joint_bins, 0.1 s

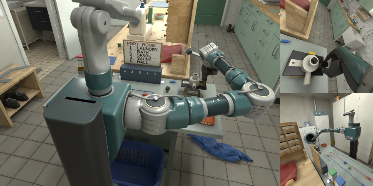R joints 91 69 -85 97 62 -73 53, 593 -372 1007, 0 1 -100, 93 -38 0, 10, tips 16 29 124, 16 65 125, 6 44 67, -10 41 60, -21 40 54. Torso joints 665. Base. Camera -380 -223 1558, 80 18 -58, 22 -97 0

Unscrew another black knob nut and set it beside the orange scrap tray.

125 131 132 120 152 140 82 0 129 129 128 129 127 128 128 128 127 128 129 127 128 128 128 128 128 128 128
